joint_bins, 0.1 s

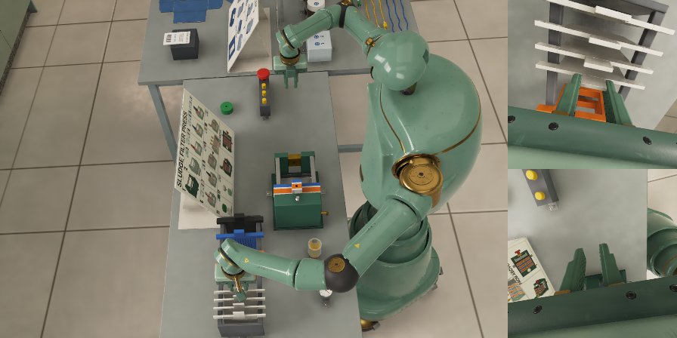R joints 50 72 -35 128 135 -134 9, 359 -345 239, -1 -1 -100, -100 0 1, 20. L joints 88 48 -95 72 115 -92 -38, 560 360 133, 1 0 -100, 100 -1 1, 31. Torso joints 340. Base. Camera 423 970 1584, 5 -58 -81, -100 2 -7

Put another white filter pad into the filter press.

128 128 128 128 128 128 128 47 133 129 129 131 132 122 131 48 128 128 128 128
